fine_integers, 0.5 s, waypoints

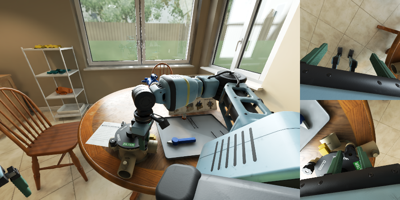R 400 -351 895, 0 0 -100, -26 97 0, 38. L 538 30 928, 0 0 -100, 0 -100 0, 110. Base. Head -56 27. Camera 187 -76 1270, 50 -74 -45, -83 -56 0
40034,-35064,89475,-4062,31138,3,3756,53823,3031,92820,31411,11,4,11000,0,0,0,-9783,4705

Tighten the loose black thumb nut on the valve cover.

40043,-35076,89473,-3812,31171,20,0,53820,3030,92797,31412,12,-1,11000,12,3,0,-9789,4681
